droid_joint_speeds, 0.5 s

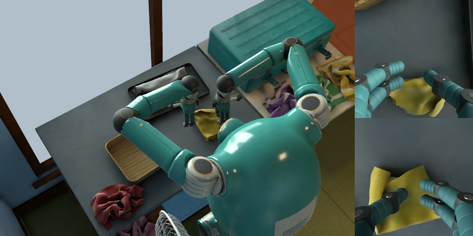R joints 82 50 -81 122 78 -80 -77, 338 -95 853, -2 1 -100, -98 21 2, 16, tips 0 -17 146, 12 16 146, -12 16 146. L joints 91 41 -81 109 -94 82 66, 388 45 889, -1 2 -100, 94 -35 -2, 25, tips 0 22 146, 12 -21 147, -12 -21 146. Torso joints 475. Base. Camera -393 620 2466, 43 -29 -85, -53 -85 2

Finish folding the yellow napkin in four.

[-0.11, -0.05, -0.11, -0.12, -0.16, 0.10, -0.26, 0.87, 0.000, 0.000, 0.000, 0.000, 0.000, 0.000, 0.000, 0.000, 0.000, -0.06, 0.01, 0.01, 0.08, -0.05, -0.01, 0.62, 0.80, 0.000, 0.000, 0.000, 0.000, 0.000, 0.000, 0.000, 0.000, 0.000, 0.000, 0.000, 0.000, 0.000]
